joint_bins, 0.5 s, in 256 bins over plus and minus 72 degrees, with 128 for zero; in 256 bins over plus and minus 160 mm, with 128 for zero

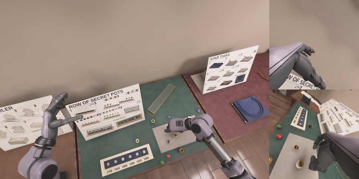R joints -21 31 116 59 -70 -60, 305 -294 70, 1 0 -100, 39 92 0, 12, tips 15 28 109, 23 65 110, 5 43 74, -11 40 66, -27 37 59. L joints -10 14 135 49 -34 46, 482 169 407, 43 -90 -13, -88 -38 -28, 96, tips 15 12 123, 26 -105 124, 5 -106 125, -16 -106 122, -40 -102 103. Torso joints 581. Base. Head -17 60. Camera 223 -20 877, 47 -15 -87, -30 -96 0

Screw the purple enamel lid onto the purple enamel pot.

133 122 128 124 122 130 32 128 128 128 128 128 128 128 128 128 128 128 128 128 128 128 128 128 128 128 128 128 255 128 128 128 128 128 128 128 128 128 128 128 128 128 128 128 128 128 128 128 128 128
